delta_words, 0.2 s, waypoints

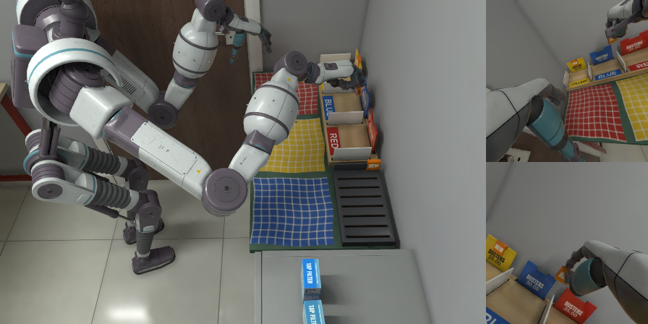R 282 944 1038, 46 89 6, 89 -46 7, 0, tips 28 74 141, 32 99 157, 7 50 80. L -46 923 1239, 0 100 0, -91 0 -41, 119, tips 21 14 152, 30 -130 154, 6 -130 154. Base. Camera 1125, -6 78 62, 100 8 0

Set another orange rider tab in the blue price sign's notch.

R right 5 down 1 away 19 cw 6t501503497i500496500m500500501 L right 0 tipaway 0
